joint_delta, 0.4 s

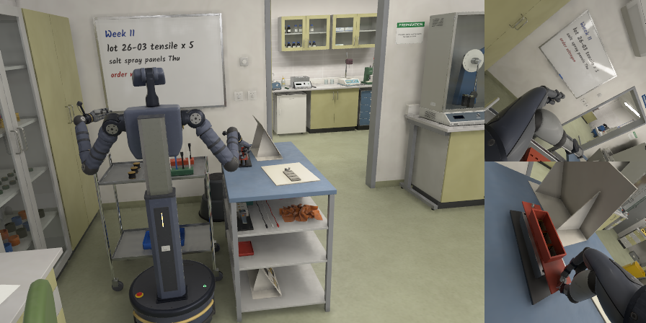R joints -13 32 30 118 12 -89 42, 380 -538 924, 1 0 -100, 57 -83 0, 3, tips 11 33 124, 16 58 125, 7 45 63, -10 43 56, -22 41 51. L joints 16 32 32 118 85 -66 67, 509 327 1279, 36 -93 8, -93 -35 5, 96, tips 15 12 123, 21 -106 124, 4 -106 125, -13 -107 122, -28 -104 102. Torso joints 768. Base. Camera -1978 -177 1661, 94 -14 -31, -16 -99 -4

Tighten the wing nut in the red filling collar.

R501501500500497496502497t519535483i506471486m500500500r500500500l500500500 L500500501501500500500500 B500500500
